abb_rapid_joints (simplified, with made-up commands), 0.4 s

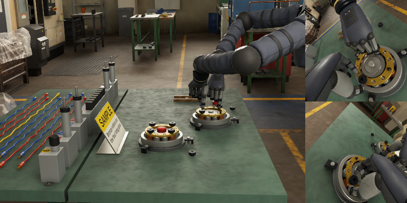R joints 85 24 -115 98 101 -30 -32, 437 25 925, 0 -1 -100, -7 100 -1, 18, tips 14 24 124, 15 70 125, 6 43 74, -10 40 66, -21 38 59. L joints 66 48 -85 102 83 -45 -21, 497 120 946, 0 1 -100, -35 94 1, 18, tips 15 -24 125, 15 -70 126, 7 -43 74, -9 -40 66, -21 -39 59. Torso joints 797. Base. Camera 148 1788 1435, 31 -91 -27, -95 -32 -3
T_ROB_R: MoveAbsJ [84.8,24.0,-115.3,97.6,101.4,-29.7,-32.1], v10, fine, tool0;
T_ROB_R: g_MoveTo 18.0;
T_ROB_R: Set_thumb [14.4,23.8,124.2];
T_ROB_R: Set_index [15.2,70.2,125.4];
T_ROB_R: Set_middle [6.2,43.4,74.0];
T_ROB_R: Set_ring [-9.9,40.3,65.5];
T_ROB_R: Set_little [-21.3,38.5,59.1];
T_ROB_L: MoveAbsJ [65.6,48.3,-85.5,102.2,83.3,-45.1,-20.8], v10, fine, tool0;
T_ROB_L: g_MoveTo 17.8;
T_ROB_L: Set_thumb [15.3,-23.7,124.6];
T_ROB_L: Set_index [15.1,-70.0,125.5];
T_ROB_L: Set_middle [6.6,-43.2,74.1];
T_ROB_L: Set_ring [-9.5,-39.9,65.6];
T_ROB_L: Set_little [-21.3,-39.1,59.4];
Set_torso [797.2];
Set_base [0.0,0.0,0.0];

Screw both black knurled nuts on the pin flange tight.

T_ROB_R: MoveAbsJ [84.5,24.0,-115.3,97.4,101.4,-29.7,-32.3], v10, fine, tool0;
T_ROB_R: g_MoveTo 8.8;
T_ROB_R: Set_thumb [15.1,28.5,124.3];
T_ROB_R: Set_index [15.3,64.8,125.6];
T_ROB_R: Set_middle [6.1,43.6,74.3];
T_ROB_R: Set_ring [-9.9,40.3,65.7];
T_ROB_R: Set_little [-20.5,38.6,58.5];
T_ROB_L: g_MoveTo 17.5;
T_ROB_L: Set_thumb [15.2,-23.8,124.7];
T_ROB_L: Set_index [14.9,-69.3,125.6];
T_ROB_L: Set_middle [6.6,-43.3,74.4];
T_ROB_L: Set_ring [-9.5,-39.9,65.2];
T_ROB_L: Set_little [-21.1,-39.0,58.8];
